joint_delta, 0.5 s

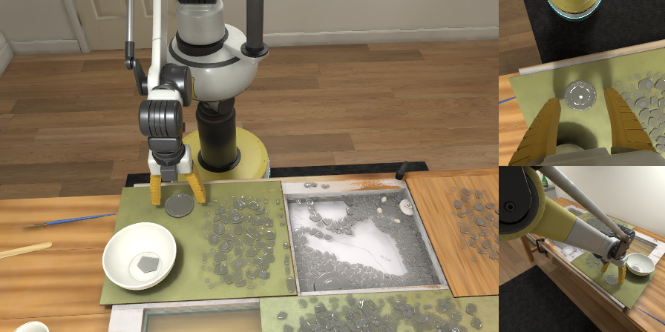R joints -41 48 131 0 90 -4, 513 419 50, 0 0 -100, -71 71 0, 86. Torso joints 69. Camera 826 926 817, -49 -44 -75, -67 75 0

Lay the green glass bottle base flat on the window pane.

R501518521500500499475
